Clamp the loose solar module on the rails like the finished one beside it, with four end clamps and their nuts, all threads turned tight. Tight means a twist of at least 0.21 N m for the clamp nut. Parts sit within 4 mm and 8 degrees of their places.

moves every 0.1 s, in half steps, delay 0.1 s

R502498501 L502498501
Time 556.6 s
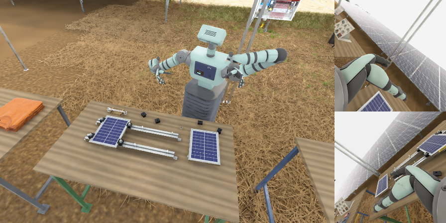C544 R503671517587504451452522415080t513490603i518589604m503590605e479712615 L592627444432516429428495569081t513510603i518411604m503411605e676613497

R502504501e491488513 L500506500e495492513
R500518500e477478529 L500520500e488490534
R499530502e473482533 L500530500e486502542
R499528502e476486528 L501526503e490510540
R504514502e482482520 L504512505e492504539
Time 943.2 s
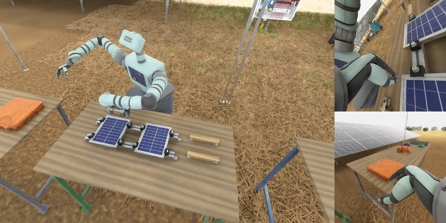C544 R290693543505572430400500494034t513507605i513571605m505536562e355652636 L437713456504600503417505445003t513473604i513452606m506462553e483659431

L554498455500436500500
L553498454500436500500
L553500454501436498500
L553498454501436498500
L554498455500436500500
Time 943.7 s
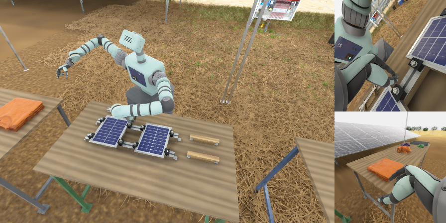C544 R290693543505572430400500494034t513507605i513571605m505536562e355652636 L451713443502600505464505407003t513473604i513452606m506462553e509662432

L554498456500436500500
L552498455500436500500
L552498455498436499500
L552498455498436499500
L552498455500436500500
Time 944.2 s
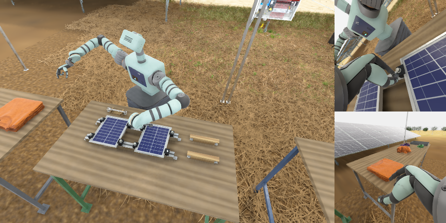C544 R290693543505572430400500494034t513507605i513571605m505536562e355652636 L463713432499600505519505402003t513473604i513452606m506462553e527659438

L552498455500434500500
L554498456500434500500
L554498456500436500500
L552498455500436500500
L552498455497436501500
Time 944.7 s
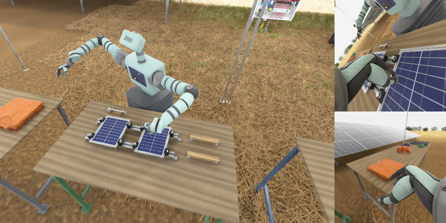C544 R290693543505572430400500494034t513507605i513571605m505536562e355652636 L479714418496600504577506436003t513473604i513452606m506462553e542651451

L552498455498436499500
L551496457500436500500t503488497
L551498457500434500500
L551498457500434500500
L554498456499436502500
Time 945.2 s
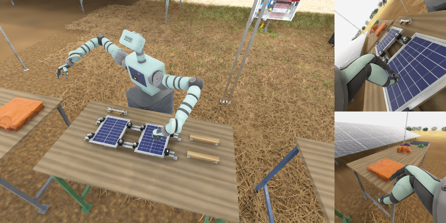C544 R290693543505572430400500494034t513507605i513571605m505536562e354652636 L491714406495600501599505487003t514473605i513453606m506462553e547644459

L554498456497436501500e513488526
L550498459498438499500
L543496462500442500500
L534496471500456500500t500487496
L521498482498472499500
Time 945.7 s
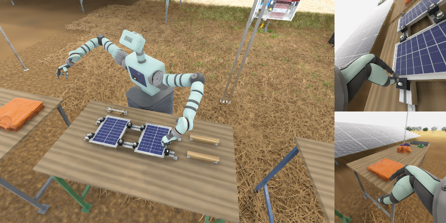C544 R290693543505572430400500494034t513507605i513571605m505536562e354652636 L505714394495600498589506546003t515473605i513453606m506462553e550640465

hold
L503496499
L502496501500500500500
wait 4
L500496504
hold
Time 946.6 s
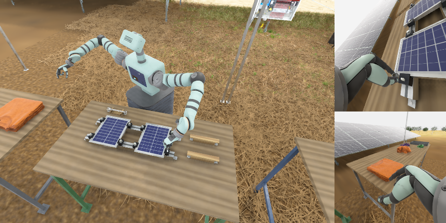C544 R290693543505572430400500494034t513507605i513571605m505536562e354652636 L506714393495600497586506551003t514473605i513452606m506462553e550639466

hold
hold
L501502503
L501506503
L501512503
L500516504500498500500
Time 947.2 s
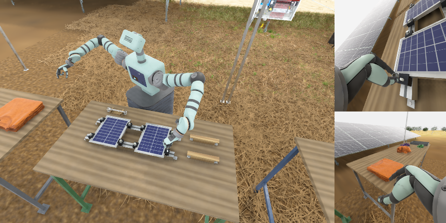C544 R290693543505572430400500494034t513507605i513571605m505536562e354652636 L506715393495600497586506551003t514473605i513452606m506462553e550640466

L500514504
L501508503
Lt499488496
hold
L502498501
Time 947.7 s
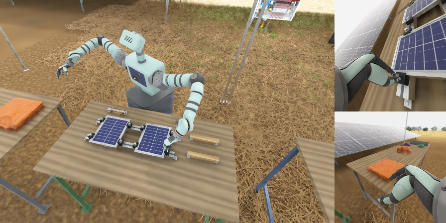C544 R290693543505572430400500494034t513507605i513571605m505536562e354652636 L506718393495600497585505552003t513473605i513452606m506462553e549640465

hold
hold
Lt502488497
hold
L501498503
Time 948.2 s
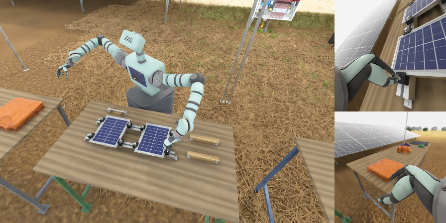C544 R290693543505572430400500494034t513507605i513571605m505536562e354652636 L506718393495600497585505552003t512473605i513453606m506462553e549641465

L502500501
L502504501498502499500
L502506501
L502506501t503487496
L502504501
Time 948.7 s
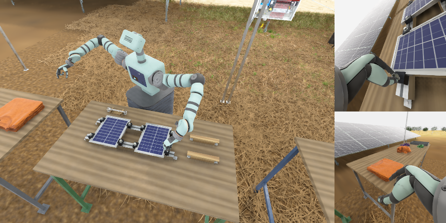C544 R290693543505572430400500494034t513507605i513571605m505536562e354652636 L506720393496600497586505551003t512473605i513453605m506462553e549641464

hold
hold
hold
L501498503t501486495i502512495
L502500501i502513495
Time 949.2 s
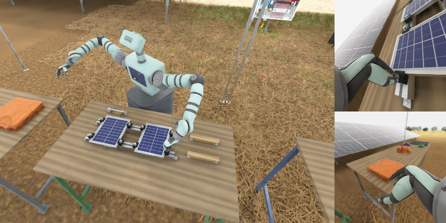C544 R290693543505572430400500494034t513507605i513571605m505536562e354652636 L506720393496600497586505551003t513473605i513453605m506462553e549641464

L502500501
L501500503500504500500
L501500503500520500500
L501498503500542500500
L501498503500570500500
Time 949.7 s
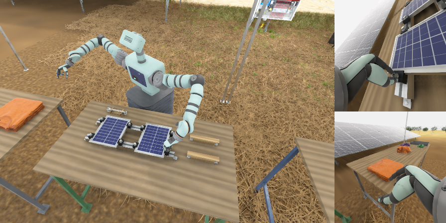C544 R290693543505572430400500494034t513507605i513571605m505536562e354652636 L506721393496600497589505545003t513472604i513452606m506462553e549642463

L501498503500590500500
L501498503500598500500
L501498503500600500500
L501498503500600500500
L500498504501600498500e434544441
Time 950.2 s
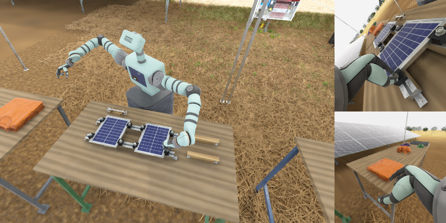C544 R290693543505572430400500494034t513507605i513571605m505536562e354652636 L506721393495600501594505466002t513472604i513452606m506462553e542654449

L500498504501600498500
L501498503500600500500
L501498503500598500500
L500496504499600497500
L503496504499602497500
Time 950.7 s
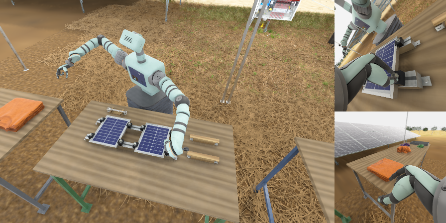C544 R290693543505572430400500494034t513507605i513571605m505536562e355652636 L506721394497600505519505402002t513472604i513452606m506462553e522662436

L503498504501602498500
L503498504500600500500
L503496504500600500500
L504496502500600500500
L504498502500600500500
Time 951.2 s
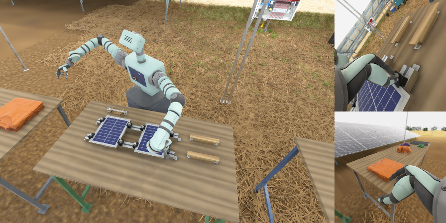C544 R290693543505572430400500494034t513507605i513571605m505536562e355652636 L506721394502600505438505422003t514472604i513452606m506462553e520656436

L504498502498600499500
L504496502499598502500
L504496502499598502500
L504498500500598500500
L503498499500598500500
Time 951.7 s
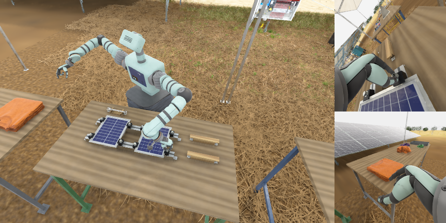C544 R290693543505572430400500494034t513507605i513571605m505536562e355652636 L507721394505600500400505505003t514472604i513452606m506462553e531651443

L502496501500598500500
L502496501499598502500
L503498499501598503500
L503496499501598503500e558504566
L502496501499594502500
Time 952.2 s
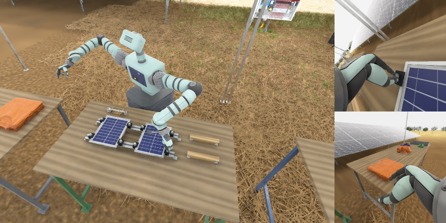C544 R290693543505572430400500494034t513507605i513571605m505536562e354652635 L507721393504600496454505589003t514473604i513452606m506462553e551650461

L502498501499576502500
L502496501501556503500
L502496501501530503500
hold
Lt500487496
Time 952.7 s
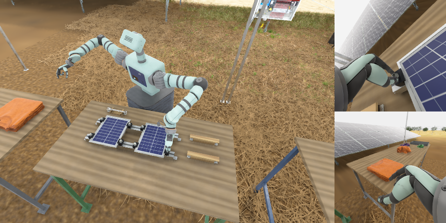C544 R290693543505572430400500494034t513507605i513571605m505536562e354652635 L506721393501600495506505600003t513472604i513452606m506462553e556650468

hold
Lt500490497i502511496
Lt500497499i501504499
Lt500501500i500499500
Lt500501500i500499500
Lt500502500i500498500
L502496501t500502500i500498500
Lt500505500i499493500m500500501
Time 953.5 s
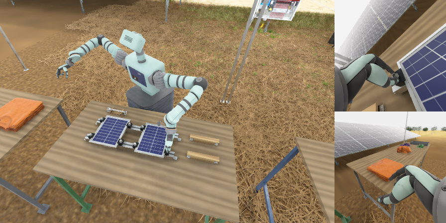C544 R290693543505572430400500494034t513507605i513571605m505536562e354652635 L506721393500600495506505600006t513475605i513450606m506462553e556650468

Lm500499503
Lt499502500m500501506
Lm500501503
L501496503i500500499m499501505
Lm499500504
L502498501500498500500m500500504
